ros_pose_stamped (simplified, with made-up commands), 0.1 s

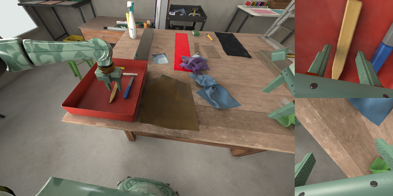R 467 -371 158, -1 0 -100, 94 -34 -1, 110. L 566 239 29, 0 0 -100, 7 -100 0, 46. Base. Head 8 52. Camera 213 10 428, 61 9 -79, 14 -99 0
right_pose: {position: {x: 0.4674, y: -0.3710, z: 0.1581}, orientation: {x: -0.820, y: -0.573, z: 0.005, w: 0.001}}
right_gripper: {position: 0.1100}
left_pose: {position: {x: 0.5663, y: 0.2392, z: 0.0288}, orientation: {x: 0.999, y: 0.036, z: 0.000, w: 0.000}}
left_gripper: {position: 0.0460}
base: {forward: 0.0000, left: 0.0000, turn_left: 0.000}
head: {pan: 0.139, tilt: 0.906}

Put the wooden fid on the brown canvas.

right_pose: {position: {x: 0.4675, y: -0.3710, z: 0.1581}, orientation: {x: -0.820, y: -0.573, z: 0.005, w: 0.001}}
left_pose: {position: {x: 0.5669, y: 0.2392, z: 0.0256}, orientation: {x: 0.999, y: 0.036, z: 0.001, w: 0.000}}
base: {forward: 0.0001, left: 0.0000, turn_left: 0.000}
